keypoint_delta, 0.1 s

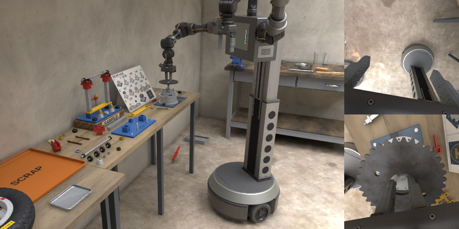R -30 602 2357, -1 100 -1, -87 0 49, 22. L 279 244 1638, 0 100 0, -35 0 94, 110. Base. Camera 785, 0 35 94, 100 0 0

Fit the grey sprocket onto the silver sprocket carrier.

R498505494509500498492499508 L501500499 B500500500
